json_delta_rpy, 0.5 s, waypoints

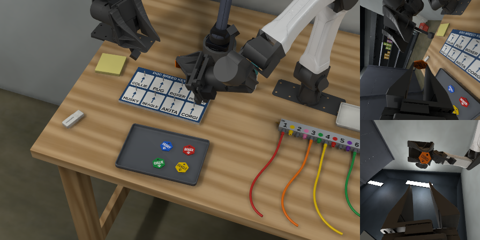R 285 -78 245, 34 91 26, -94 34 3, 42. L 291 14 220, 3 -95 -33, -22 31 -92, 29. Camera 1197 435 1186, -58 -28 -76, -43 90 0

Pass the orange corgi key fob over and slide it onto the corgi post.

{"right": {"position": {"x": 17.3, "y": -44.3, "z": -14.6}, "rotation": {"roll": 6.1, "pitch": 28.3, "yaw": -12.4}, "grip": 0.55}, "left": {"position": {"x": -18.8, "y": -2.7, "z": -51.6}, "rotation": {"roll": 26.6, "pitch": -12.6, "yaw": -11.0}, "grip": 0.25}}
